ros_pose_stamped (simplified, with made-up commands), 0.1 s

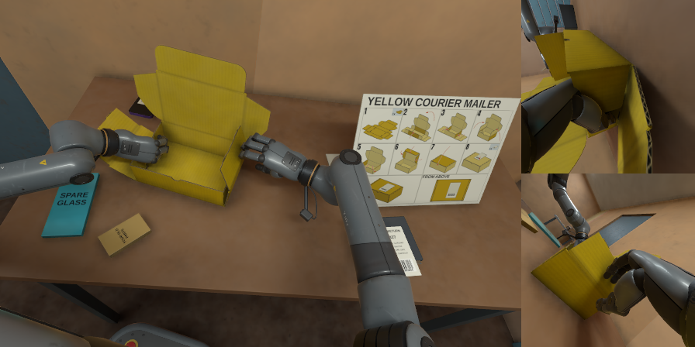R 581 -131 94, 36 68 -63, -7 70 71, 43, tips 17 17 123, 26 76 124, 6 76 124, -15 77 121. L 584 145 27, 80 7 -60, -2 100 8, 0, tips 17 -38 123, 24 -52 125, 6 -52 123, -13 -50 120. Base. Camera 128 -215 654, 60 8 -80, 27 -96 11
right_pose: {position: {x: 0.5811, y: -0.1311, z: 0.0937}, orientation: {x: 0.038, y: 0.903, z: 0.386, w: 0.183}}
right_gripper: {position: 0.0426}
right_thumb: {thumb_x: 0.0167, thumb_y: 0.0168, thumb_z: 0.1234}
right_index: {index_x: 0.0262, index_y: 0.0757, index_z: 0.1243}
right_middle: {middle_x: 0.0056, middle_y: 0.0761, middle_z: 0.1242}
right_ring: {ring_x: -0.0153, ring_y: 0.0768, ring_z: 0.1210}
left_pose: {position: {x: 0.5843, y: 0.1450, z: 0.0268}, orientation: {x: 0.007, y: 0.895, z: 0.042, w: 0.445}}
left_gripper: {position: 0.0000}
left_thumb: {thumb_x: 0.0169, thumb_y: -0.0385, thumb_z: 0.1230}
left_index: {index_x: 0.0239, index_y: -0.0520, index_z: 0.1247}
left_middle: {middle_x: 0.0056, middle_y: -0.0515, middle_z: 0.1232}
left_ring: {ring_x: -0.0129, ring_y: -0.0501, ring_z: 0.1199}
base: {forward: 0.0000, left: 0.0000, turn_left: 0.000}

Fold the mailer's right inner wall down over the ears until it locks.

right_pose: {position: {x: 0.5829, y: -0.0980, z: 0.0858}, orientation: {x: 0.018, y: 0.912, z: 0.372, w: 0.173}}
right_gripper: {position: 0.0430}
right_thumb: {thumb_x: 0.0163, thumb_y: 0.0163, thumb_z: 0.1234}
right_index: {index_x: 0.0257, index_y: 0.0764, index_z: 0.1244}
right_middle: {middle_x: 0.0056, middle_y: 0.0763, middle_z: 0.1242}
right_ring: {ring_x: -0.0153, ring_y: 0.0771, ring_z: 0.1210}
left_pose: {position: {x: 0.5860, y: 0.1482, z: 0.0186}, orientation: {x: 0.009, y: 0.888, z: 0.041, w: 0.459}}
left_thumb: {thumb_x: 0.0219, thumb_y: -0.0706, thumb_z: 0.1064}
left_index: {index_x: 0.0219, index_y: -0.0315, index_z: 0.1144}
left_middle: {middle_x: 0.0056, middle_y: -0.0450, middle_z: 0.1197}
left_ring: {ring_x: -0.0129, ring_y: -0.0472, ring_z: 0.1187}
base: {forward: -0.0001, left: 0.0000, turn_left: 0.000}
